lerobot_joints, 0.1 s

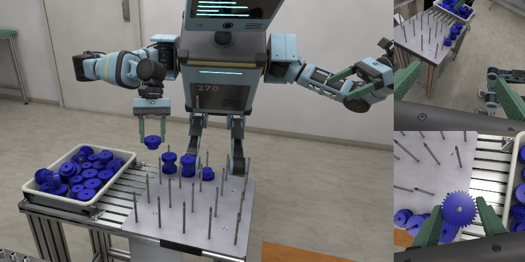R joints 130 49 -83 116 -112 80 57, 595 -194 149, 49 9 -87, 20 -98 1, 49. L joints 89 61 -6 94 -53 103 -40, 491 356 308, 6 -87 -50, -99 -12 8, 110. Torso joints 182. Base. Camera 1338 -5 555, -89 -7 -44, -9 100 3
{"right_j1.pos": 130.4, "right_j2.pos": 49.0, "right_j3.pos": -83.1, "right_j4.pos": 116.4, "right_j5.pos": -111.9, "right_j6.pos": 79.8, "right_j7.pos": 57.0, "right_grip.pos": 45, "left_j1.pos": 88.7, "left_j2.pos": 61.0, "left_j3.pos": -5.8, "left_j4.pos": 93.5, "left_j5.pos": -52.9, "left_j6.pos": 102.6, "left_j7.pos": -39.9, "left_grip.pos": 100, "t1.pos": 182.3, "forward.pos": 0.0, "left.pos": 0.0, "turn_left.pos": 0.0}

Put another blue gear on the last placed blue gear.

{"right_j1.pos": 130.4, "right_j2.pos": 42.1, "right_j3.pos": -83.2, "right_j4.pos": 116.2, "right_j5.pos": -112.8, "right_j6.pos": 81.1, "right_j7.pos": 60.2, "right_grip.pos": 36, "left_j1.pos": 88.2, "left_j2.pos": 61.0, "left_j3.pos": -5.7, "left_j4.pos": 93.5, "left_j5.pos": -53.0, "left_j6.pos": 102.5, "left_j7.pos": -40.2, "left_grip.pos": 100, "t1.pos": 183.8, "forward.pos": 0.0, "left.pos": 0.0, "turn_left.pos": 0.0}
